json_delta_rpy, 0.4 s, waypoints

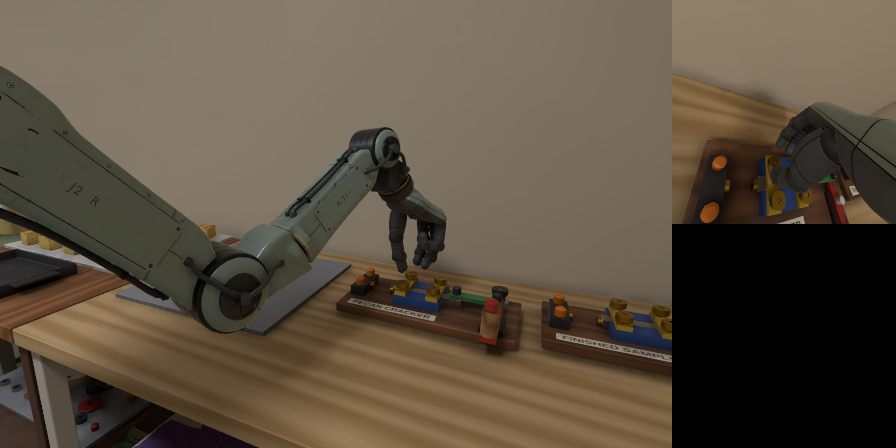R 753 -227 89, 0 0 -100, 87 -50 0, 32, tips 19 30 149, 31 82 150, 8 82 150, -13 48 80. Base. Camera -17 -432 362, 87 43 -24, 44 -90 0

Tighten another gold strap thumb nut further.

{"arm": {"position": {"x": -0.7, "y": 0.1, "z": -19.0}, "thumb": {"thumb_x": -0.2, "thumb_y": -0.7, "thumb_z": 0.0}, "index": {"index_x": 0.3, "index_y": 0.8, "index_z": 0.0}, "middle": {"middle_x": -0.2, "middle_y": 0.5, "middle_z": 0.0}, "ring": {"ring_x": 0.0, "ring_y": -0.2, "ring_z": 0.2}}}
